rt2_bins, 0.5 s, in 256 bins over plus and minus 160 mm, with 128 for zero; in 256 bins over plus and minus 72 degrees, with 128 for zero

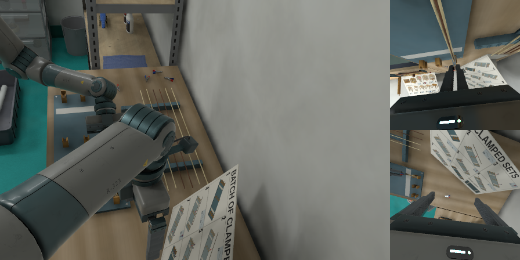R 395 -494 303, 0 0 -100, 0 -100 0, 128. L 418 -152 77, -12 -86 -50, 99 -13 0, 9. Base. Camera 271 -829 917, 38 62 -69, 90 -41 14

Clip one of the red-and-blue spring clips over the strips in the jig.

0 128 128 128 128 128 128 0 128 128 128 128 128 128 175 128 128 128
